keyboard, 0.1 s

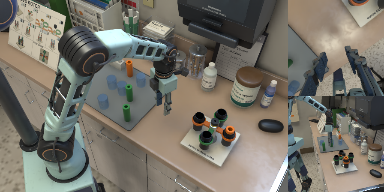R 49 908 745, 0 100 -1, 49 -1 -87, 47. Base. Camera 1077, -2 75 66, 100 3 0

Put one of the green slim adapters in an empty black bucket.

> a21 f1 w8
